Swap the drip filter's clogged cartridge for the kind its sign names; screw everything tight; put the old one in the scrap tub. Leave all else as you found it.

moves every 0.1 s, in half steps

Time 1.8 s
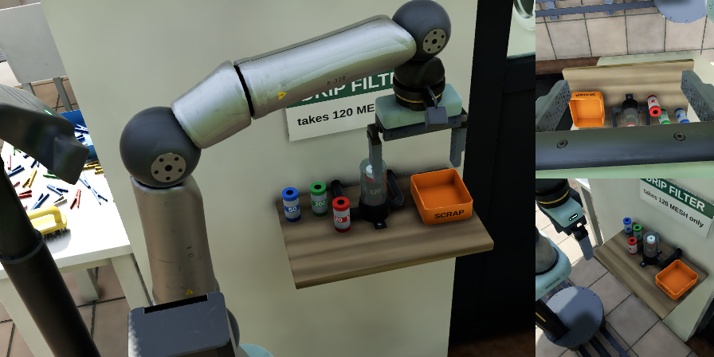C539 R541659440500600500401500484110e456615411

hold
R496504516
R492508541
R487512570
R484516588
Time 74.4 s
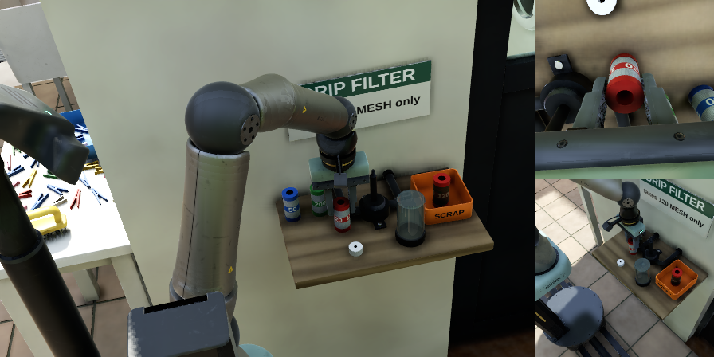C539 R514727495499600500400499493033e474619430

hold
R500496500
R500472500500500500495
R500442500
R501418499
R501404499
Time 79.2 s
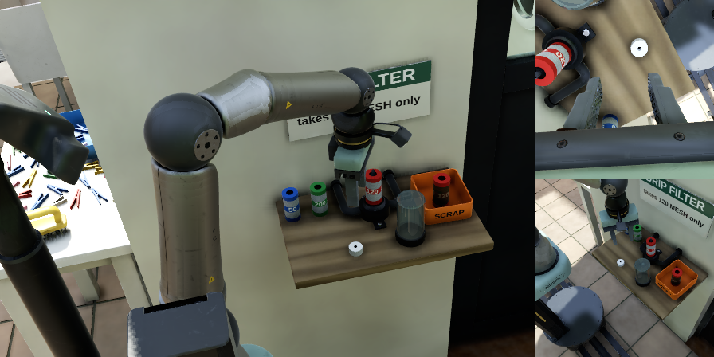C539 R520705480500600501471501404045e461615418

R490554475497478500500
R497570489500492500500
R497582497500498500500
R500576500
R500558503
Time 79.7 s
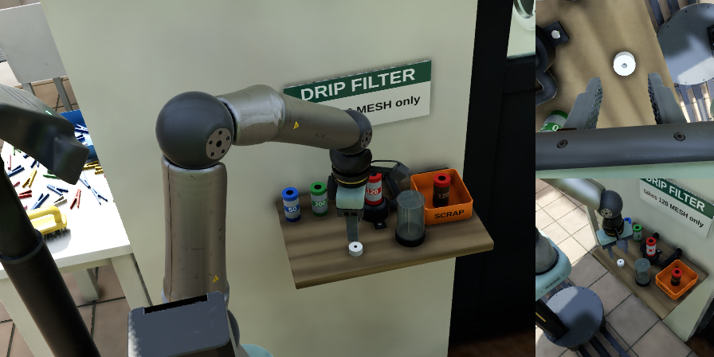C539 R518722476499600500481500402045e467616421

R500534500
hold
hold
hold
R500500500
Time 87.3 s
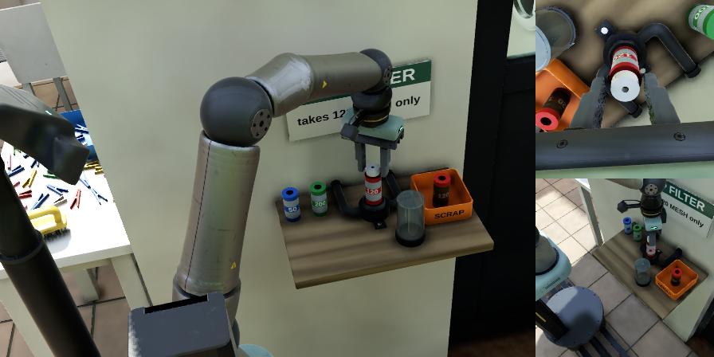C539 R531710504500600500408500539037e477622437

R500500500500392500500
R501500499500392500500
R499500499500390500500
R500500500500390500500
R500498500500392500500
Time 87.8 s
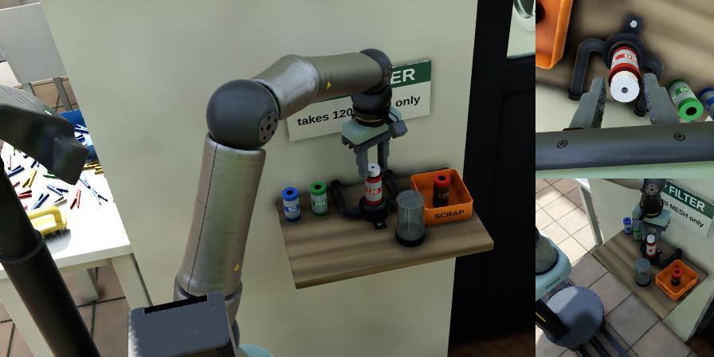C539 R531710504500600500420500440037e480622435

R499500501501392501500
R500500500501392501500e515500487
R501500499501390499500
R500500500501390499500
R499500501500396500500
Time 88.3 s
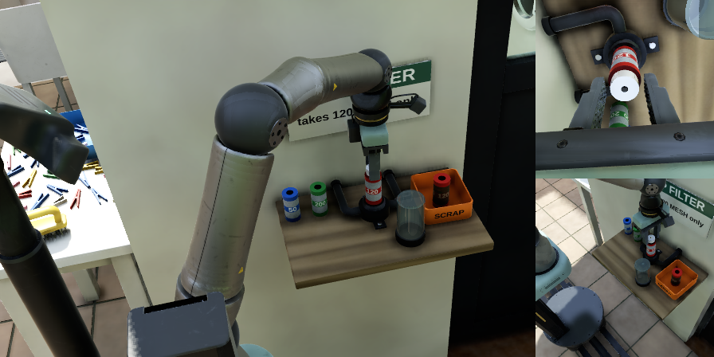C539 R531710504500600500512500401037e483622432

R500500500500416500500
R500500500500438500463
R500500500500466500500
hold
hold
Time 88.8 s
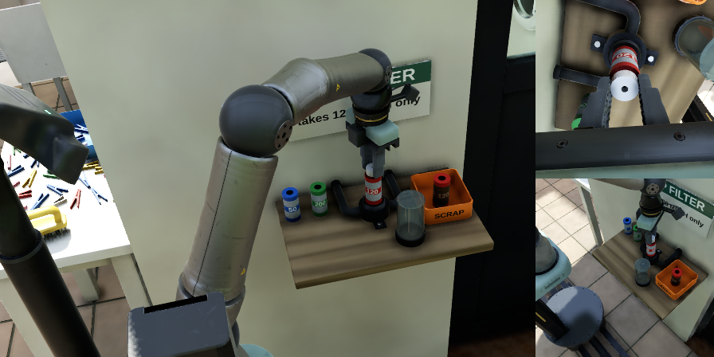C539 R531709504500600500549500413025e484623431

R500500500500510500500
R500500500500550500500
R500500500500592500500
R500500500500612500500
R500500500500614500500
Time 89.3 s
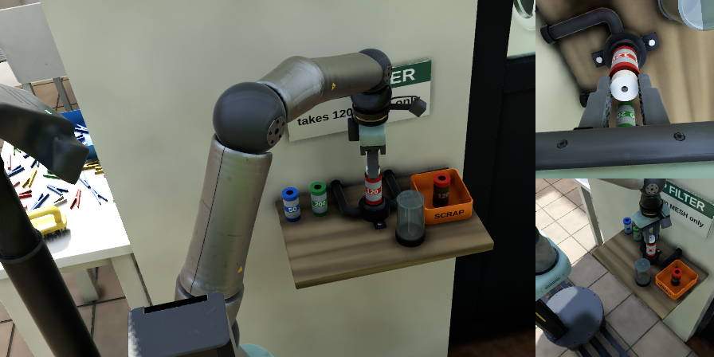C539 R531709504500600500481500402025e482622433

R500500500500614500500
R500500500500616500500
R500500500500616500500e496500504
R500500500500616500500
R500500500500616500500
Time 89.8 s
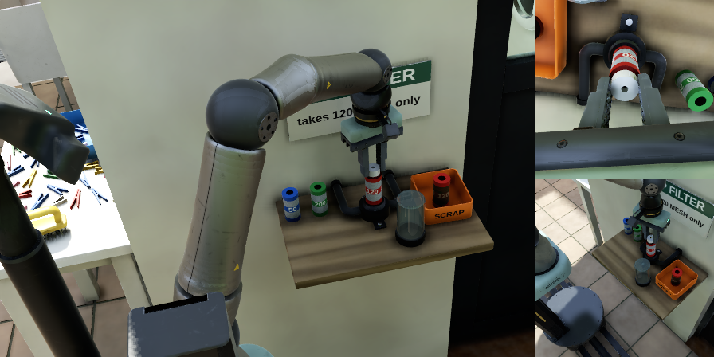C539 R531710504500600500404500474025e480622435

R500500500500616500500
R500500500500614500500
R500500500500614500500
R500500500500614500500
R500500500500616500500
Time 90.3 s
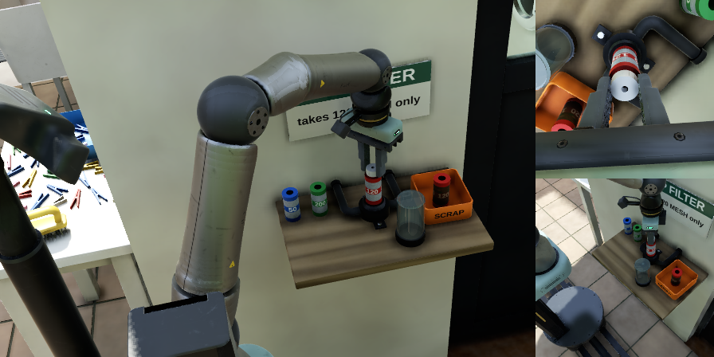C539 R531710504500600500433500574025e476622438

R500500500501616501500
R500500500501616501500
R500500500500614500500
R500500500500606500500
R500500500501566501500
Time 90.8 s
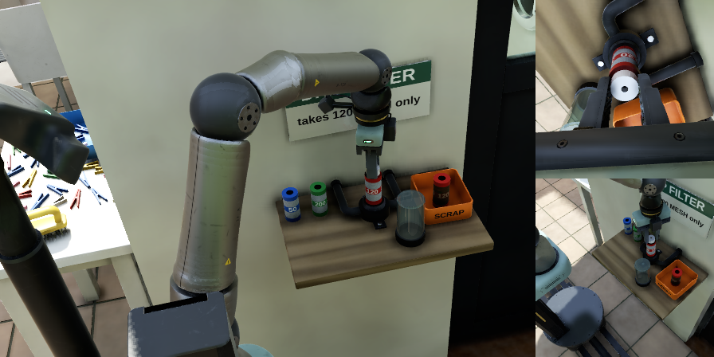C539 R531710504500600500523500597025e474622440

hold
R500500500500504500500
hold
hold
R500500500500498500512
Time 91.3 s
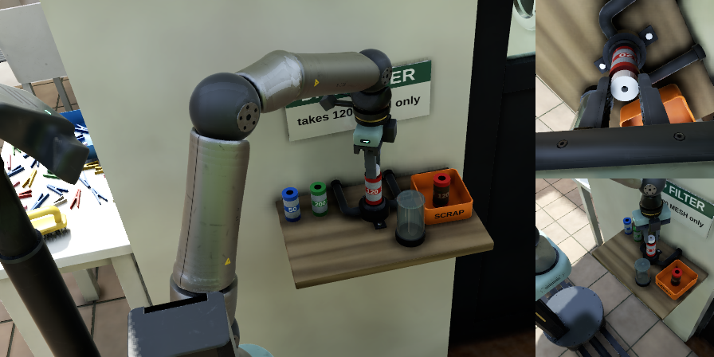C539 R531710504500600500533500594028e473622440

hold
hold
hold
R500500500500494500500
R500500500500454500500
R500500500500412500500e514500488
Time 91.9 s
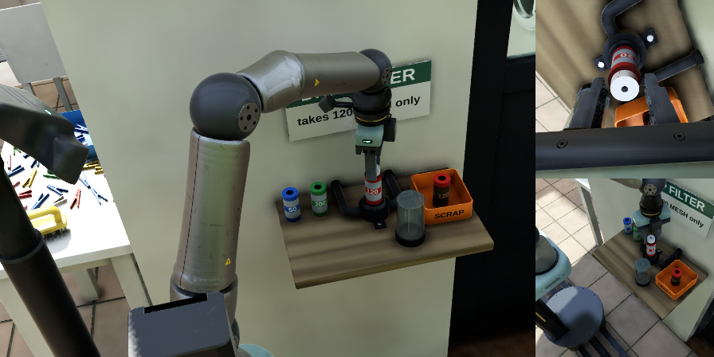C539 R531710504500600500518500598037e474622440

R500500500500394500500
R500500500500392500500
R499500501500392500500
R500500500500392500500
R500500500500390500500
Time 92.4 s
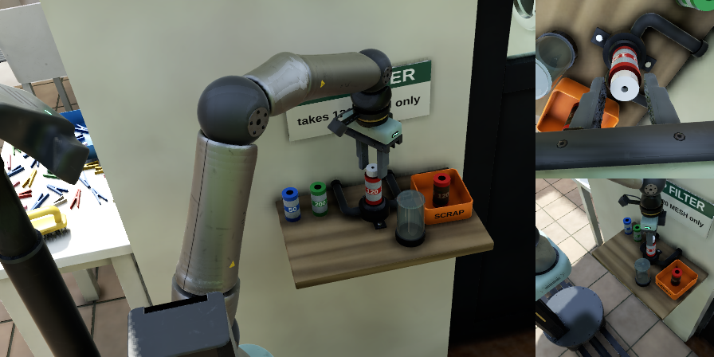C539 R531710504500600500425500566037e477622437

R500500500500390500500
R500500500500392500500
R500500500500392500500
R500500500500392500500
R500500500500390500500
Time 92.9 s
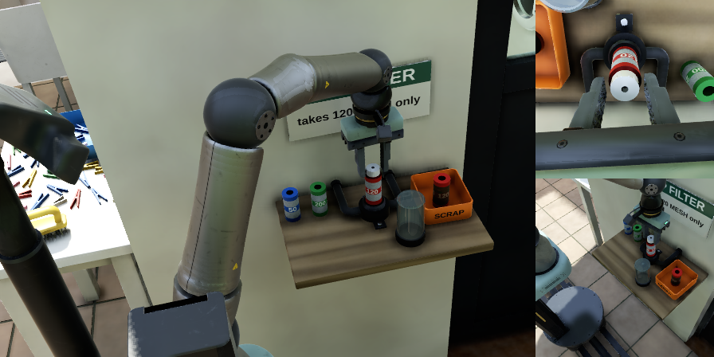C539 R531710504500600500405500468037e479622436

R500500500500390500500
R500500500500392500500e515502487
R500500500500392500500
R501500499500392500500
R500500500501392501500
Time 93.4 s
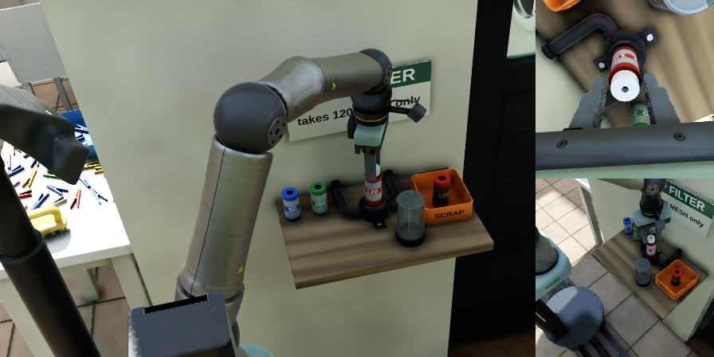C539 R531710504500600500481500402037e483623433

R500500500501394501500
R500500500500414500500
R499500499501440499463
R500500500501468499500
R500500500500490500500
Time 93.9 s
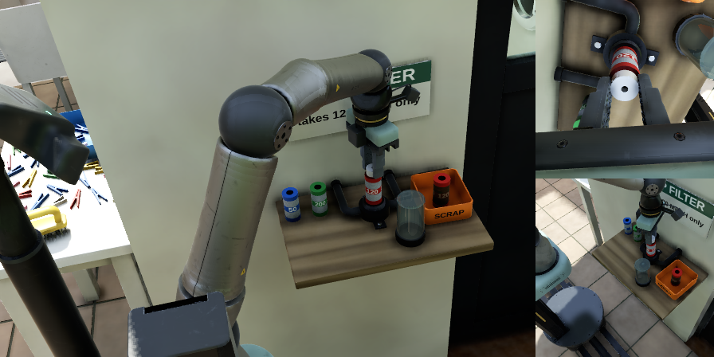C539 R531710504500600500548500412025e484623431

hold
R500500500500508500500
R500500500500550500500
R500500500500594500500
R500500500499612501500
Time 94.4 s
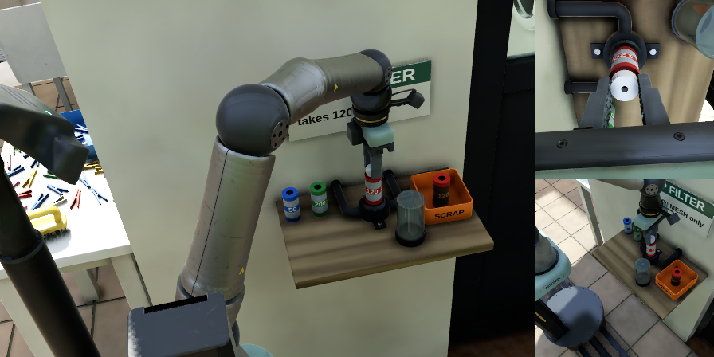C539 R531710504500600501513501401025e483623432

R500500500499614501500
R500500500500614500500
R500500500500614500500
R500500500499616501500
R500500500499616501500e496500504
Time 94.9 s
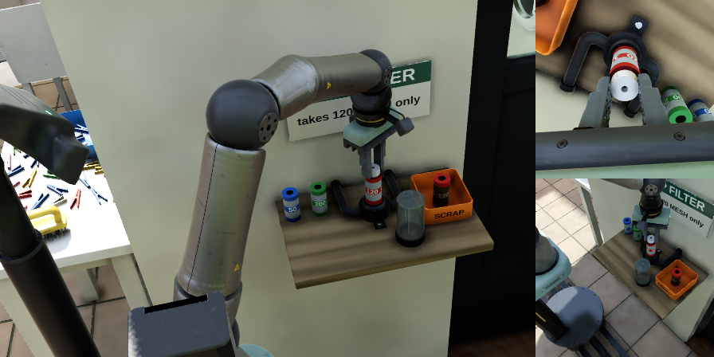C539 R531710504500600501418500443025e479622435

R500500500499616501500
R500500500499614501500
R500500500499614501500
R500500500499616501500
R500500500499616501500
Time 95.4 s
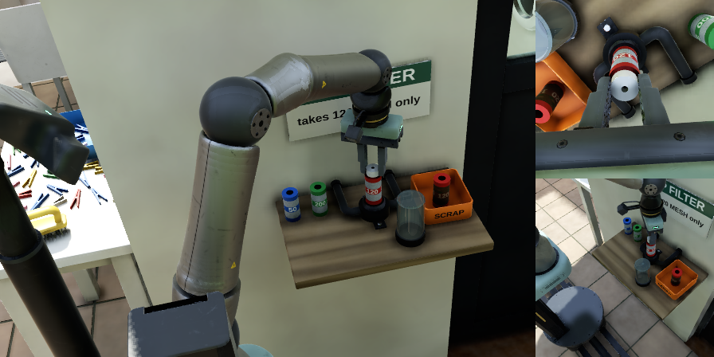C539 R531710504500600500408500538025e477622437

R500500500501614501500
R500500500501614501500
R500500500500616500500
R500500500500616500500
R500500500501606501500
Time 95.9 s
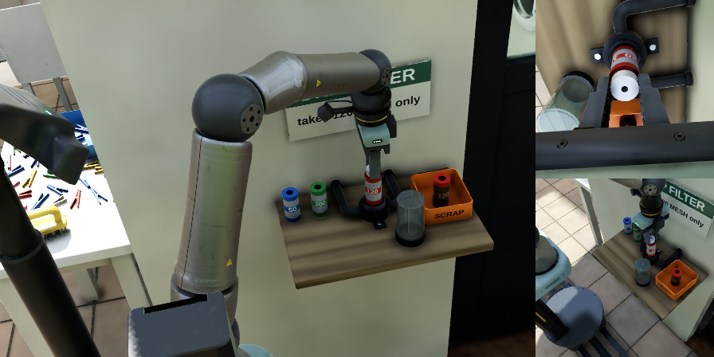C539 R531710504500600500504500600025e474622440

R500500500501566501500
R500500500500522500500
R500500500500504500500
hold
R500500500500500500511
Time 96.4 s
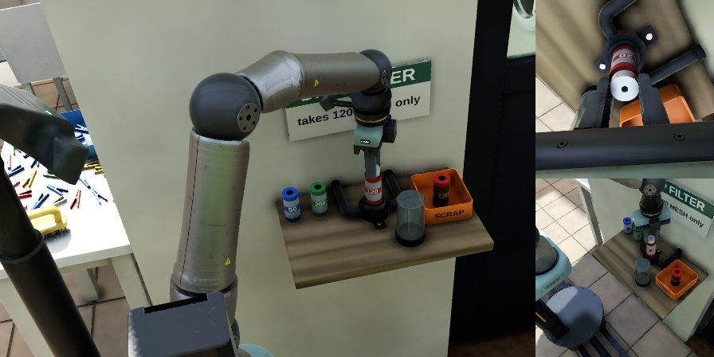C539 R531710504500600500533500594025e473622440

hold
hold
hold
R500500500500492500500
R500500500500452500500
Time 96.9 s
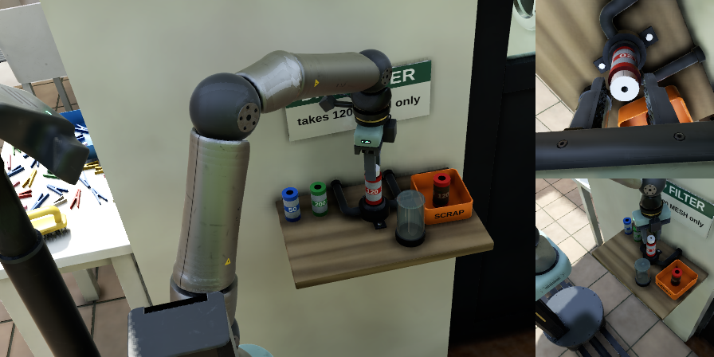C539 R531710504500600500526500597036e473622440

R500500500500412500500e514500488
R500500500500396500500
R500500500500392500500
R499500501500390500500
R500500500500390500500
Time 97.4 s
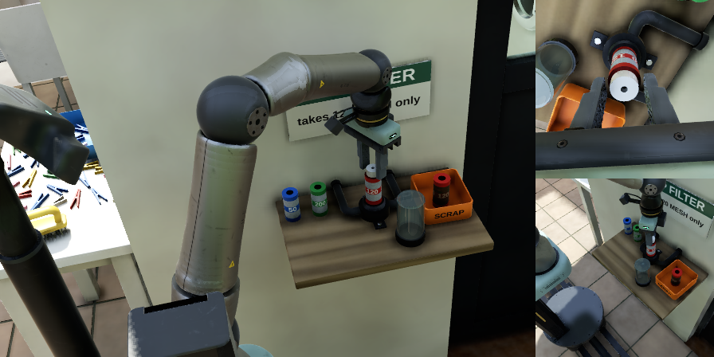C539 R531710504500600500432500573036e476622438

R500500500500390500500
R500500500500392500500
R500500500500392500500
R500500500500390500500
R500500500500390500500
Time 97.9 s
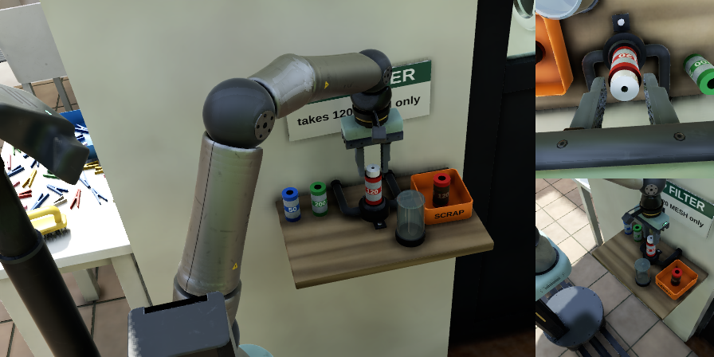C539 R531710504500600500403500477036e479622436

R500500500500392500500
R500500500500392500500
R500500500500390500500e515502487
R500500500500392500500
R501500499500392500500
